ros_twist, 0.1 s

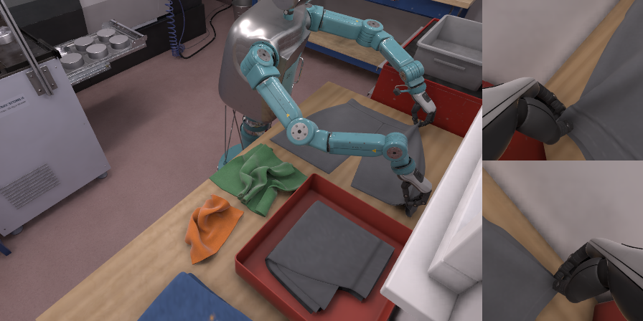R 728 -369 53, 4 -4 -100, 100 -9 4, 0, tips 15 45 122, 20 58 125, 5 55 124. L 712 77 42, 5 3 -100, -95 30 -4, 2, tips 16 -42 122, 19 -60 124, 4 -59 124. Base. Camera 507 -1137 867, -31 60 -74, 88 47 0

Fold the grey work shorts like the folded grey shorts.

right_twist: {linear: {x: -0.019, y: 0.001, z: 0.049}, angular: {x: 0.00, y: 0.00, z: 0.00}}
right_gripper: {position: 0.000}
right_thumb: {thumb_x: 0.000, thumb_y: 0.000, thumb_z: 0.000}
right_index: {index_x: 0.000, index_y: 0.000, index_z: 0.000}
right_middle: {middle_x: 0.000, middle_y: 0.000, middle_z: 0.000}
left_twist: {linear: {x: -0.013, y: 0.006, z: 0.025}, angular: {x: 0.00, y: 0.00, z: 0.00}}
left_gripper: {position: 0.000}
left_thumb: {thumb_x: 0.000, thumb_y: 0.000, thumb_z: 0.000}
left_index: {index_x: 0.000, index_y: 0.000, index_z: 0.000}
left_middle: {middle_x: 0.000, middle_y: 0.000, middle_z: 0.000}
cmd_vel: {linear: {x: 0.000, y: 0.000}, angular: {z: 0.00}}
